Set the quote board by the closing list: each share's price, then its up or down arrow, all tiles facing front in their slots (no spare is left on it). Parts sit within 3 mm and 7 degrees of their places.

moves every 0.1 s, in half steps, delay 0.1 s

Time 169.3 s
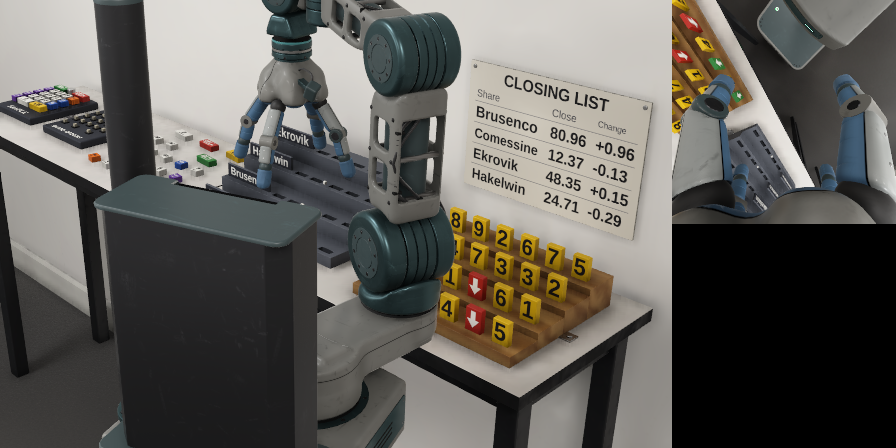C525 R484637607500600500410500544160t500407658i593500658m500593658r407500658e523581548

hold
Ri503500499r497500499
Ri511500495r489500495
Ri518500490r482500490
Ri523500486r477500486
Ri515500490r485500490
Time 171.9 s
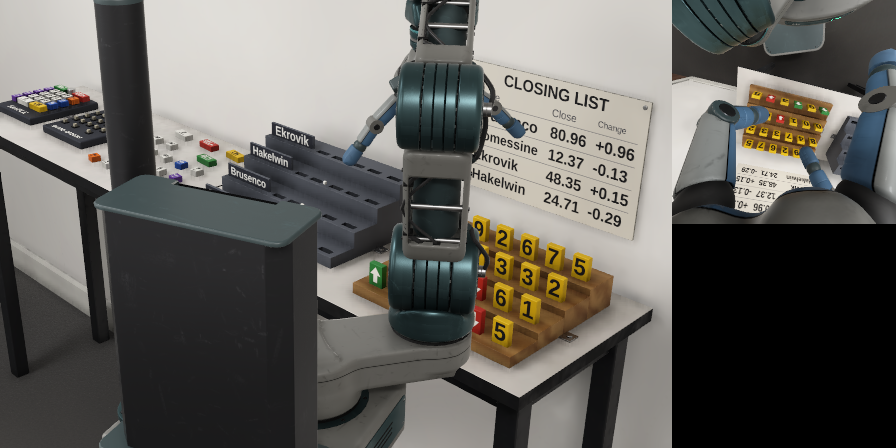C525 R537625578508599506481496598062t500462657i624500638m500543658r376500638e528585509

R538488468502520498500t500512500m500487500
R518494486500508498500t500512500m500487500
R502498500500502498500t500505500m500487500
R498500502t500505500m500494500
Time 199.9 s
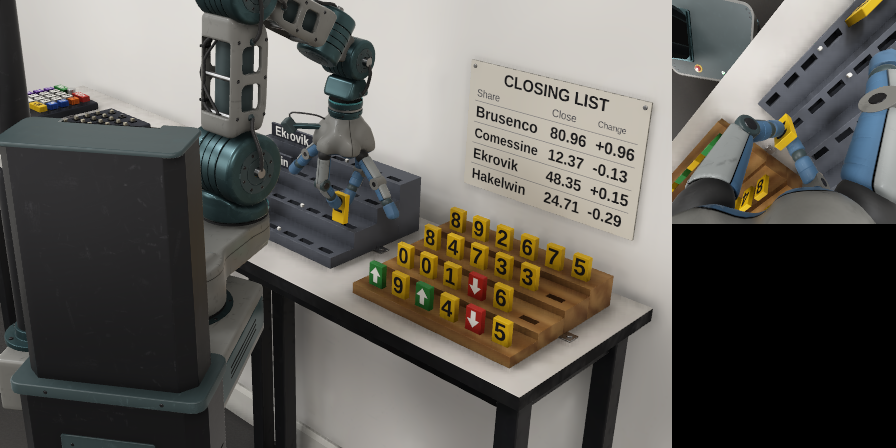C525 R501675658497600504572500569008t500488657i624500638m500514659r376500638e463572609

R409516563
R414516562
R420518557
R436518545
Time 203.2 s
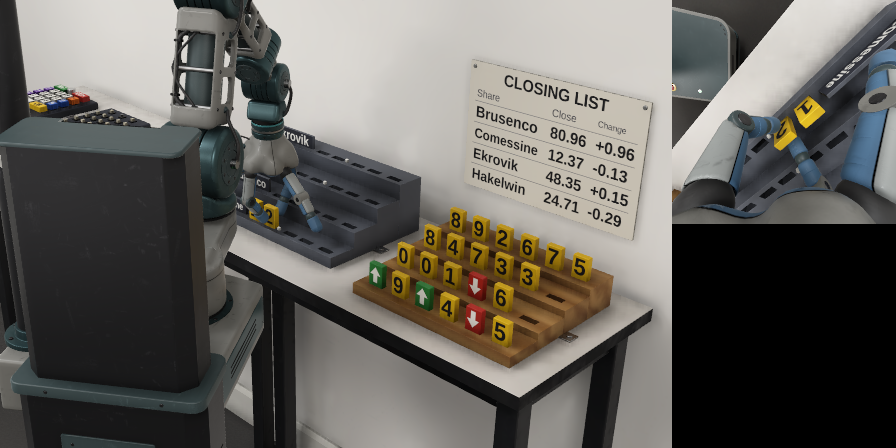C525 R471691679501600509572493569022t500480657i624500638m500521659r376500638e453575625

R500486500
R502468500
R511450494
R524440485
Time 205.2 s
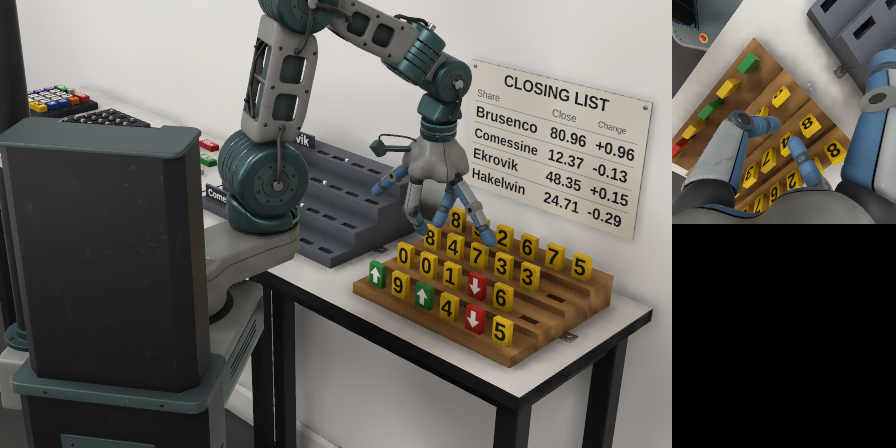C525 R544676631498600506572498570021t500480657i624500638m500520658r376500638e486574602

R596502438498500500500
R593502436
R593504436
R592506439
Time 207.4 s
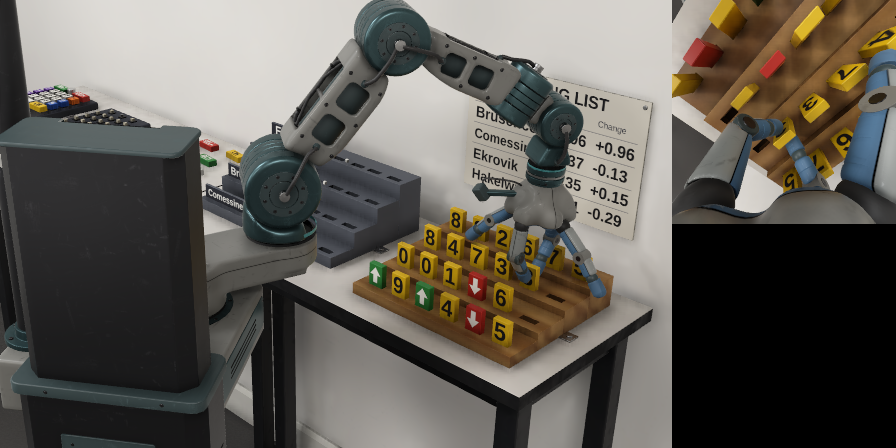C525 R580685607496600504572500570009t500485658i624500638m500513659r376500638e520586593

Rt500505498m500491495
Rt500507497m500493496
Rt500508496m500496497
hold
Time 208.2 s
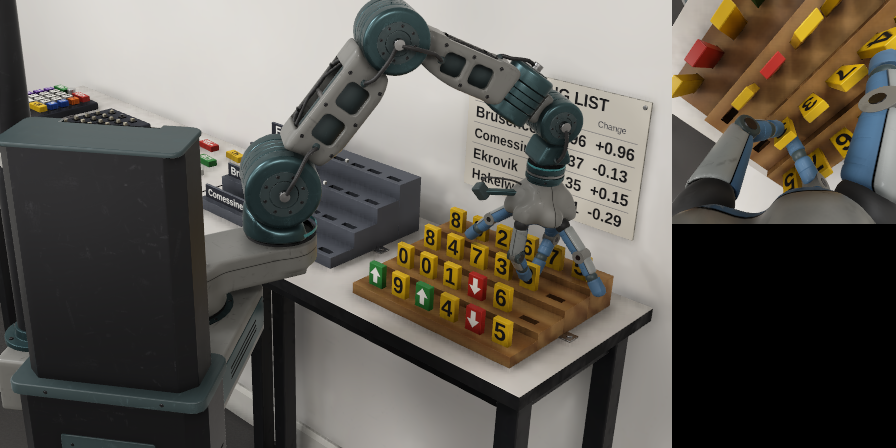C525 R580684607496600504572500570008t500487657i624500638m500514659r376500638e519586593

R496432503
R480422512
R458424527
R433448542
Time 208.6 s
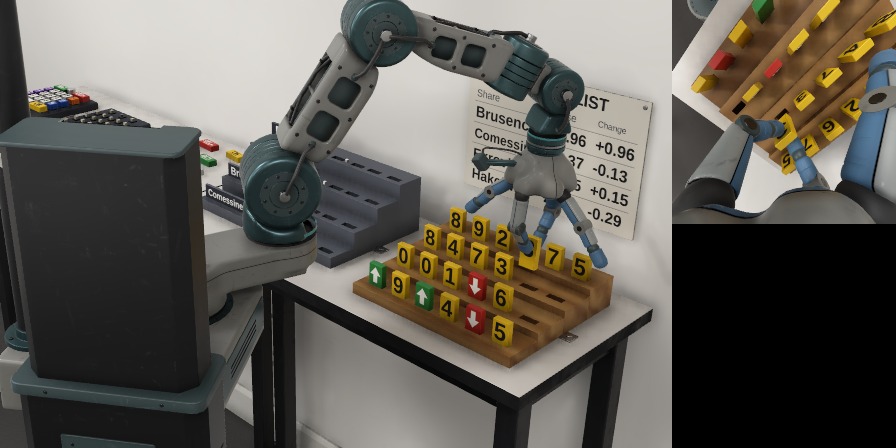C525 R578670608497600504572500569008t500488657i624500638m500515659r376500638e513582593

R415478554
R406502562
R404512562
R406518560
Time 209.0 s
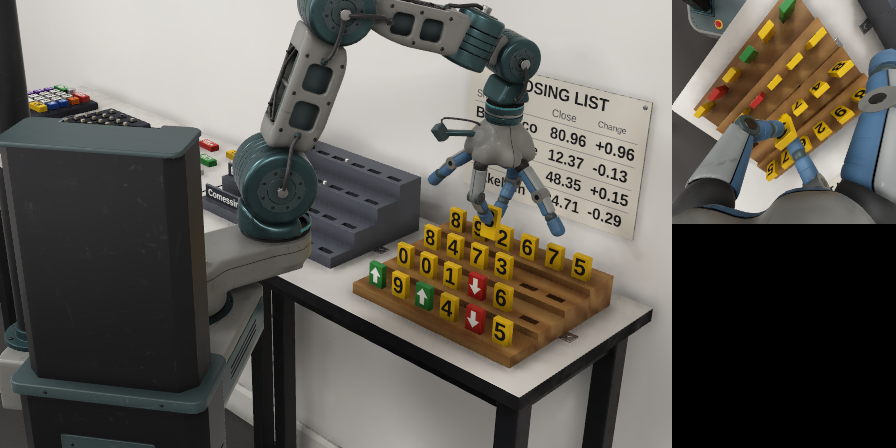C525 R561664618497600504572500570008t500488657i624500638m500515659r376500638e498576597

R408520559
R406520560
R406518560
R406518560
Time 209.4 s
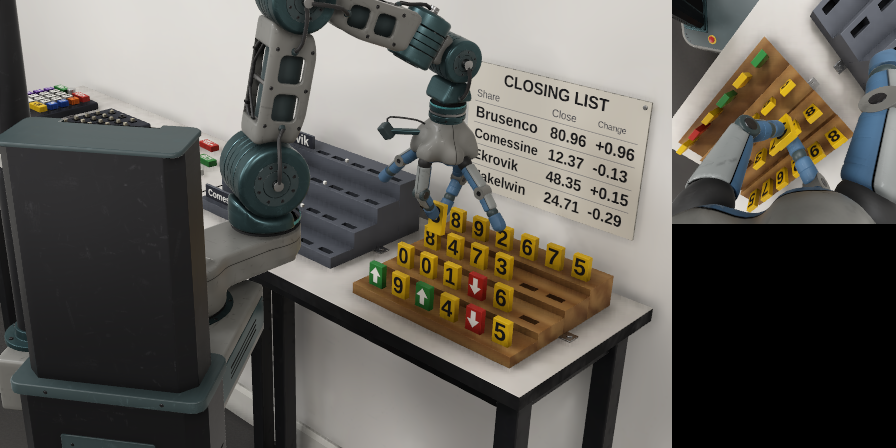C525 R541668631497600504572500569008t500488657i624500638m500515659r376500638e484573601

R406518560
R406518560
R406518560
R406520562
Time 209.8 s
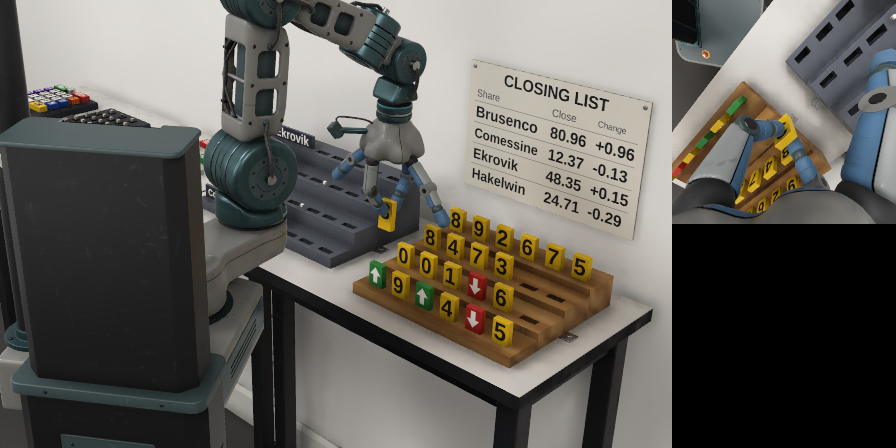C525 R521672644497600504572500569008t500488657i624500638m500515659r376500638e472572604

R406520560
R406518560
R408518559
R411520556
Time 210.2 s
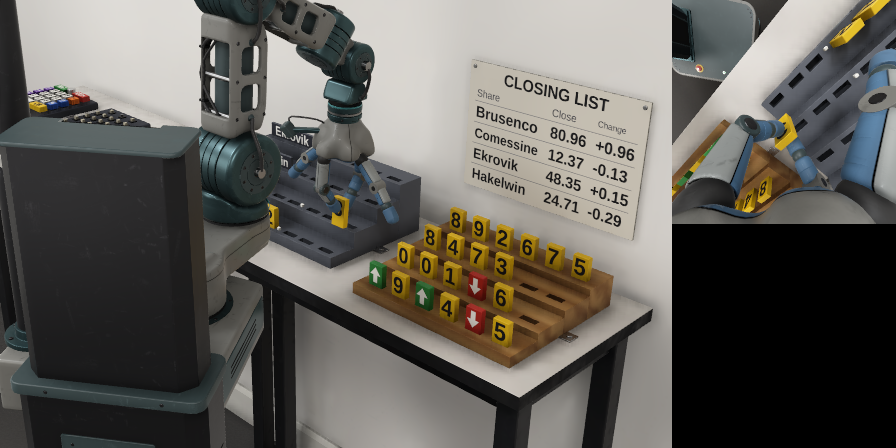C525 R501676656497600504572500569008t500488657i624500638m500515659r376500638e463572608

R419520553
R437520541
R455520529
R476522515
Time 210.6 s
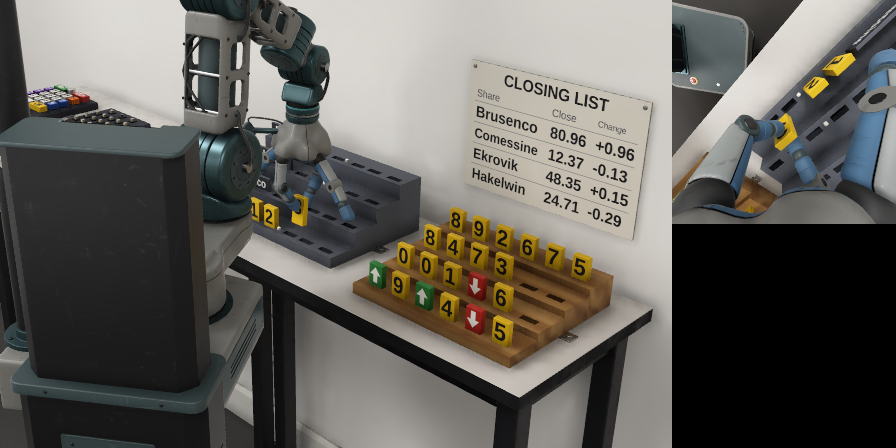C525 R483681667497600503572500569008t500488657i624500638m500515659r376500638e457573615

R491522504
R498514500
hold
hold
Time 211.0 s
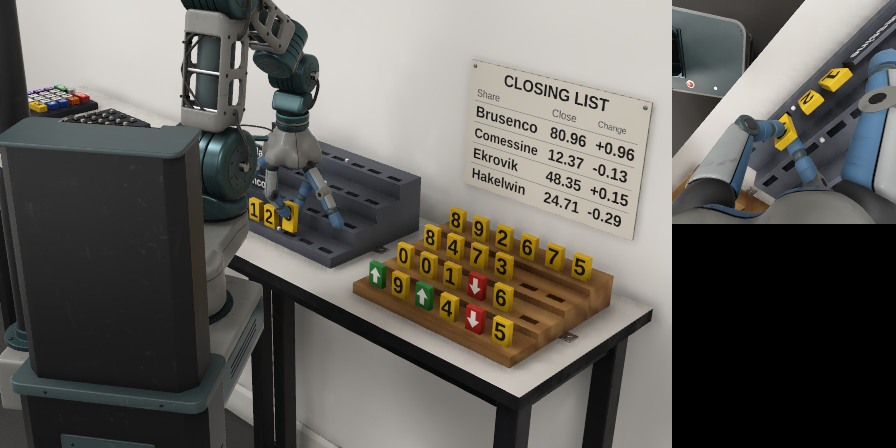C525 R480685669496600504572500569008t500488657i624500638m500515659r376500638e457573618

hold
hold
hold
R500502498504500497500
R500506498507500495500
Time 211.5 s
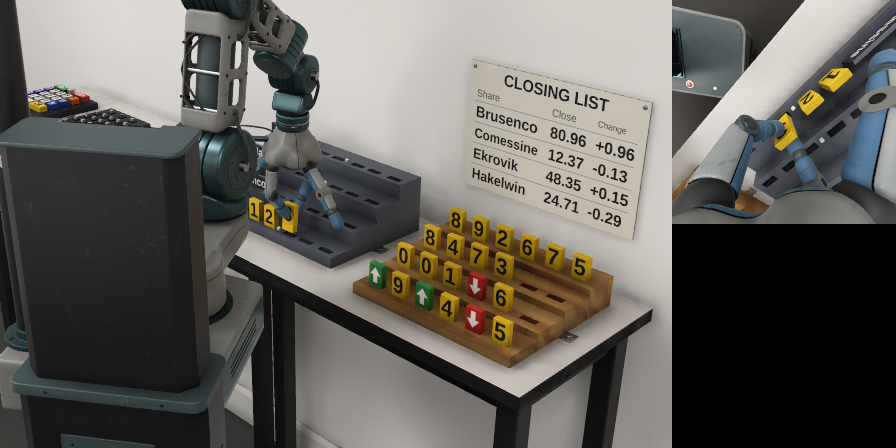C525 R480685669497600504572500570008t500488657i624500638m500515659r376500638e457573618

R500506498507500493500
R500508498507500493500
R498510500
R500514500
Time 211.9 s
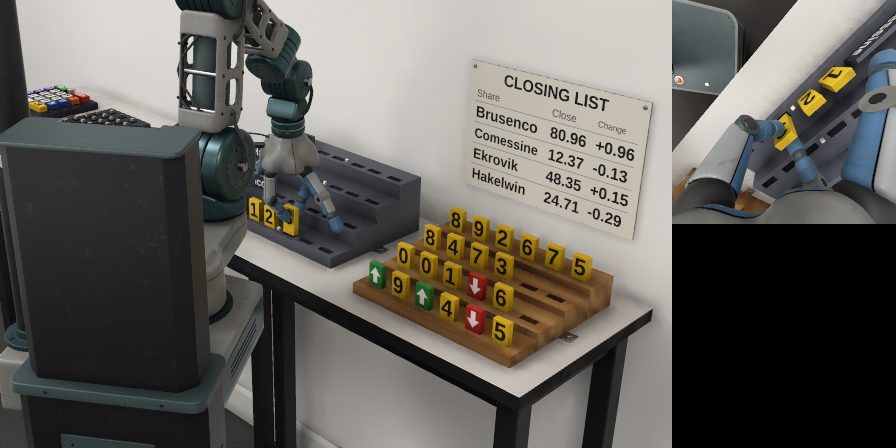C525 R480687669501600509572493569008t500488657i624500638m500515659r376500638e455573616

R500518500
R500520500
hold
hold
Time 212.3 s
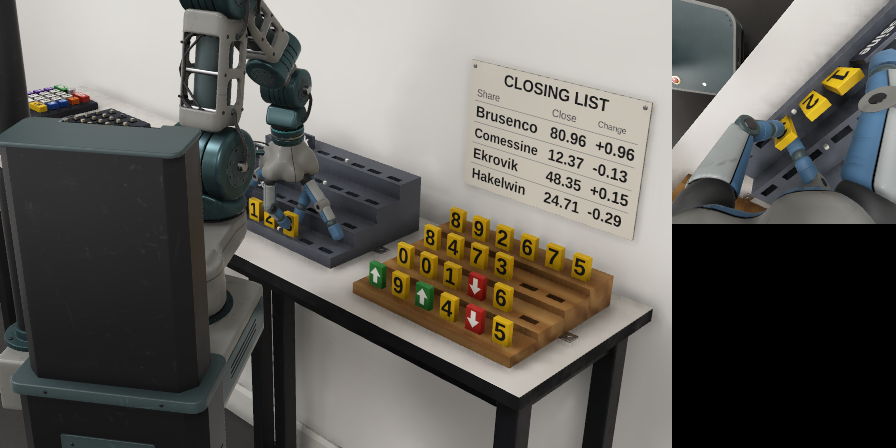C525 R480690669501600509572493569008t500488657i624500638m500515659r376500638e457573618

R500500500
hold
Rt500499500m500498499
Rm500499500
R500502500m500501500
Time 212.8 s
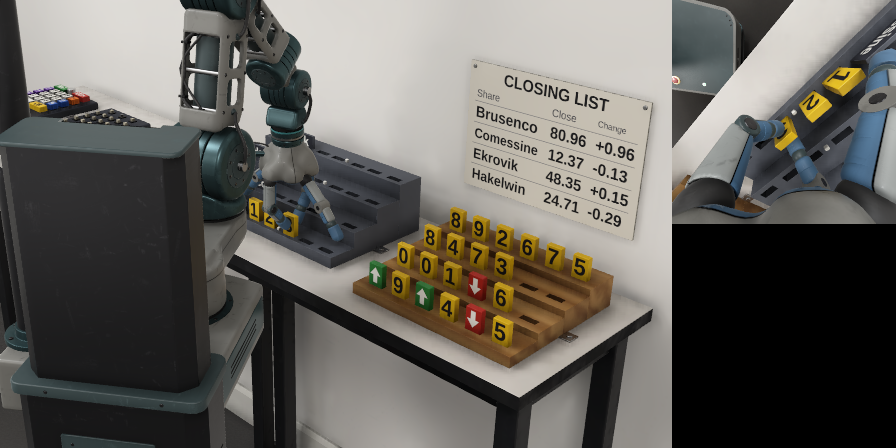C525 R480691669501600509572493569008t500488657i624500638m500515659r376500638e457573619

Rt500498500m500503500
Rt500496500m500505500
Rt500493500m500507499
Rt500495500m500504499
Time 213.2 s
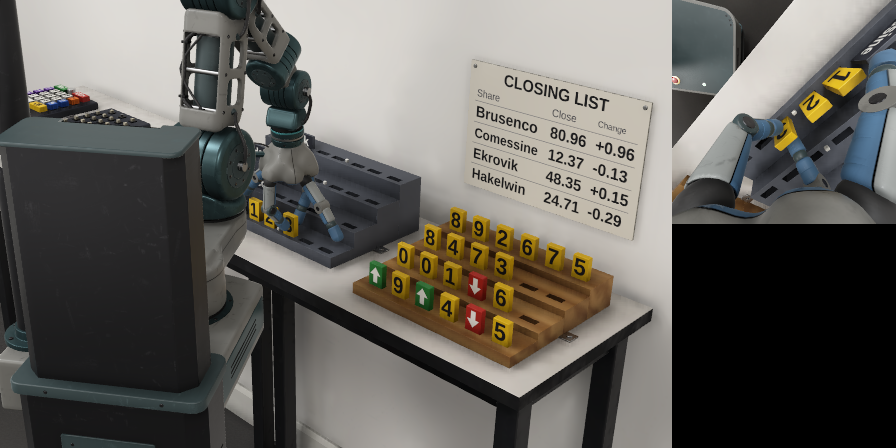C525 R480691669501600509572493569014t500485657i624500638m500517659r376500638e457573619

Rm500501499
R500498500m500499499
R500484500
R502468498
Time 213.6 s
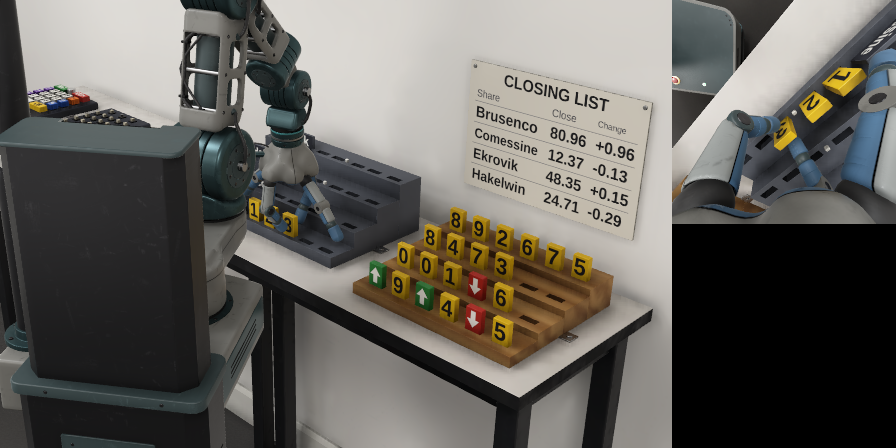C525 R480691669501600509572493569022t500480657i624500638m500521658r376500638e457573619

R507450495
R518438490
R544436477498502502500
R572446461
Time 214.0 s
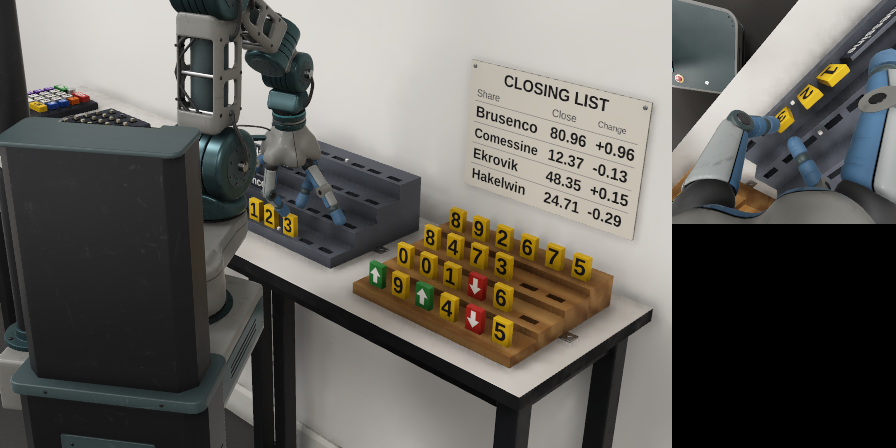C525 R482681668502600510572492569021t500480657i624500638m500520658r376500638e454572611

R593468453496500503500
R600488447
R599500445
R599502445498500500500
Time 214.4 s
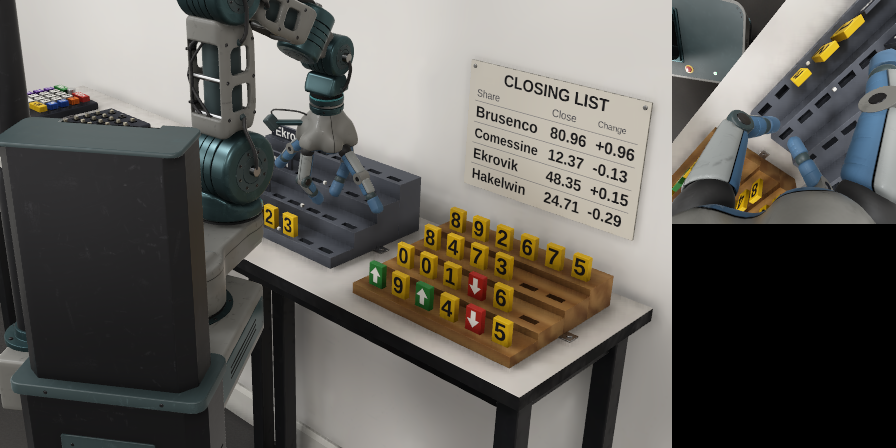C525 R500673659500600508572495569021t500480657i624500638m500520658r376500638e459572606

R599504445496500503500
R600506447
R599508445
R599506445498500500500
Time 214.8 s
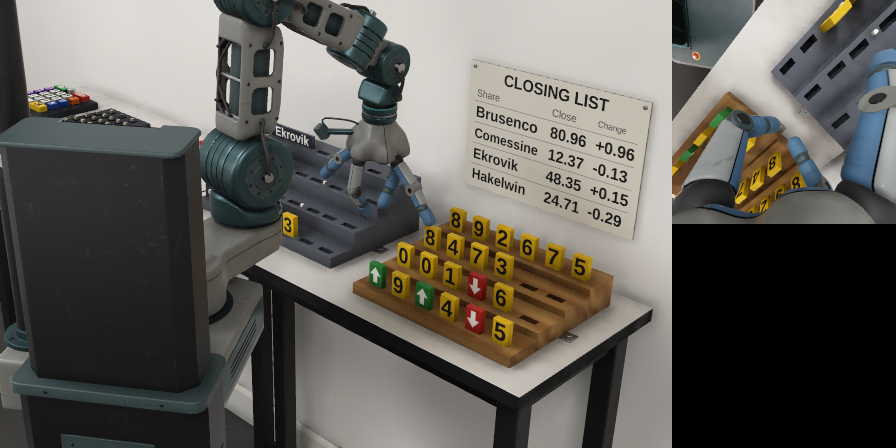C525 R521674647498600506572497570021t500480657i624500638m500520658r376500638e472573606

R599506445
R600506447498500500500
R600506447498502500500
R598508448498502500500
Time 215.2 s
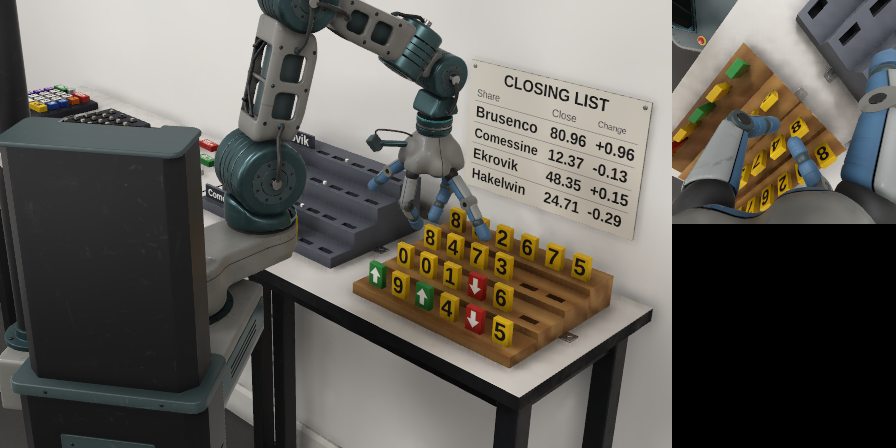C525 R542675636497600505572499570021t500480657i624500638m500520658r376500638e488575604

R583514455498500500500
R564520465
R535528481
R513532493
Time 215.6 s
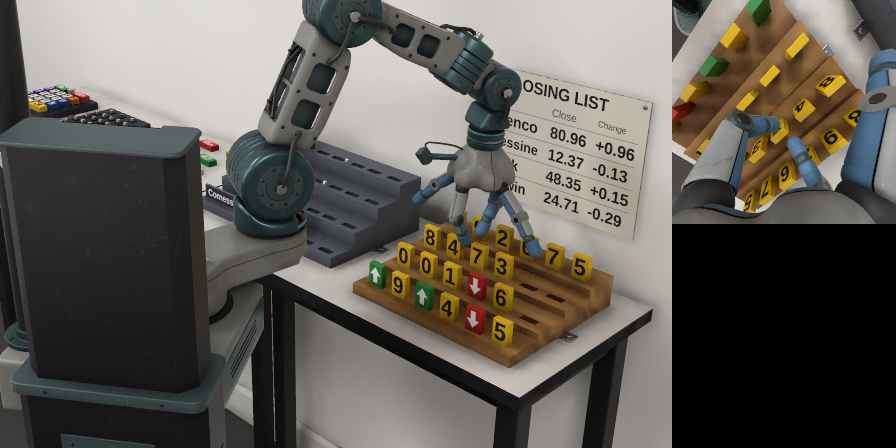C525 R560678626496600504572500570021t500480657i624500638m500520658r376500638e503579602

R500530500
R498522500
R498512502
hold
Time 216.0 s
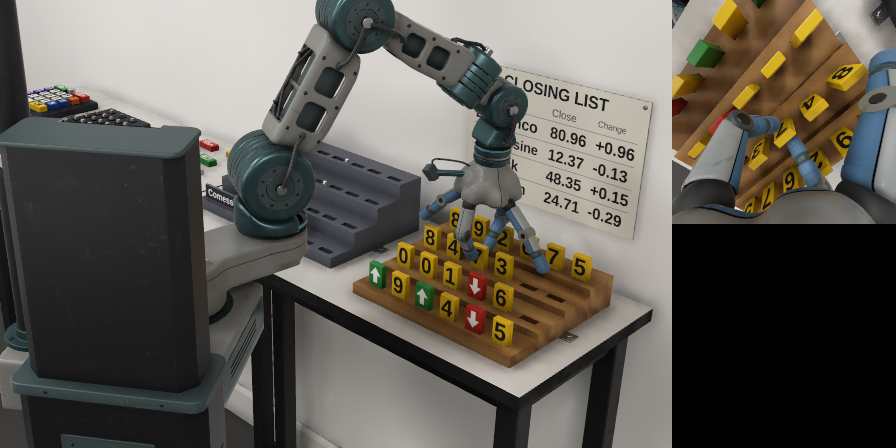C525 R562685625496600504572500569021t500480657i624500638m500520658r376500638e507581603

hold
hold
Rt500507500m500494500
hold
Rm500494500
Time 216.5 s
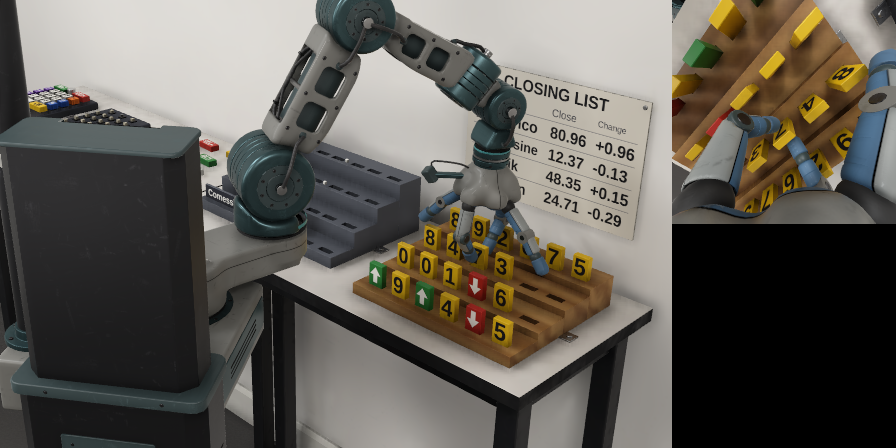C525 R562685625496600504572500569019t500481658i624500638m500519658r376500638e507581603

Rt500502500m500495500
Rm500495500
Rm500493499
Rt500502499m500492498
